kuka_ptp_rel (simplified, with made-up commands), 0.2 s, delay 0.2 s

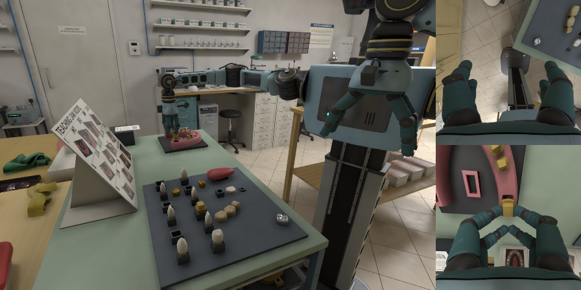R joints 57 96 -61 75 -86 87 86, 350 -645 97, 0 0 -100, 29 96 0, 13, tips 18 -15 131, 19 14 131, -19 7 128, -19 -7 128. L joints 98 34 -66 106 -74 115 -13, 398 105 280, 0 0 -100, 0 -100 0, 112, tips 19 66 131, 19 -66 131, -19 -66 131, -19 66 131. Torso joints 710. Base. Camera 868 197 418, -64 -67 -37, -72 69 0

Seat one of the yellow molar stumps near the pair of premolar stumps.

R: PTP_REL {A1 -0.60, A2 0.16, A3 -0.86, A4 0.26, A5 0.50, A6 -1.38, A7 0.04}
R: GRIP(0.1)
